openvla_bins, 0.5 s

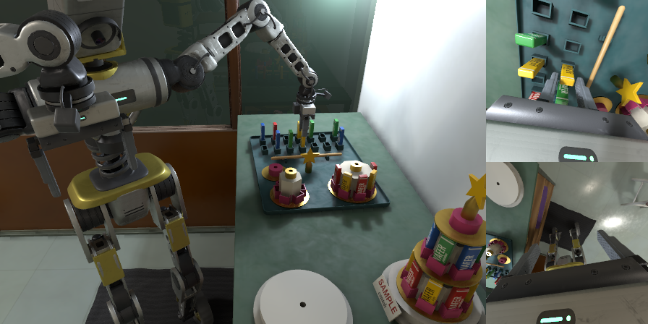R -237 19 536, 2 84 55, -82 33 -47, 110. L 232 -121 1286, 2 83 55, 7 55 -83, 35. Base. Camera 1525, -2 -84 -55

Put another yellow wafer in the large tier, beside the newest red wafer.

128 128 128 128 128 128 255 129 128 128 126 127 129 55 128 128 128
